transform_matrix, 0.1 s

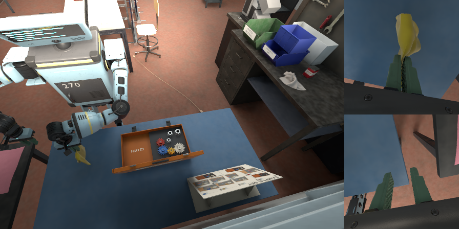R 350 -307 170, 0 0 -100, -1 -100 0, 29. L 446 -55 176, 0 0 -100, 7 -100 0, 4. Base. Camera 904 353 1041, -55 18 -81, 23 97 5
right matrix: 1.000 -0.010 0.001 0.350 -0.010 -1.000 -0.004 -0.307 0.001 0.004 -1.000 0.170; gripper: 0.029
left matrix: 0.998 0.069 0.005 0.446 0.069 -0.998 -0.001 -0.055 0.005 0.001 -1.000 0.176; gripper: 0.004
base: 0.000 0.000 0.000

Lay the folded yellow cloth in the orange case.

right matrix: 1.000 -0.010 0.002 0.350 -0.010 -1.000 -0.005 -0.306 0.002 0.005 -1.000 0.170
left matrix: 0.999 0.046 0.005 0.447 0.046 -0.999 -0.001 -0.010 0.005 0.001 -1.000 0.179; gripper: 0.005
